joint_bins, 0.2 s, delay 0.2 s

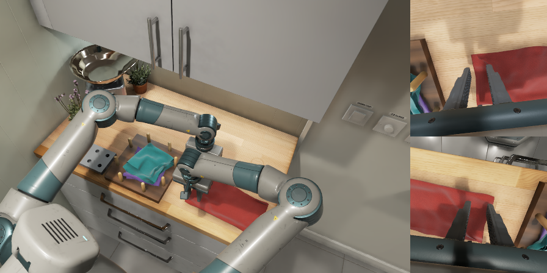R joints 115 30 -112 124 -81 73 -92, 497 -115 49, 8 -4 -100, -2 100 -4, 32. L joints 107 1 -108 78 -64 77 73, 599 -99 49, -9 -4 -100, 4 -100 3, 32. Torso joints 651. Base. Camera 17 -306 1092, 57 20 -79, 41 -91 6

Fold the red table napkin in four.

128 128 128 128 128 128 128 64 128 128 128 128 128 128 128 63 128 128 128 128
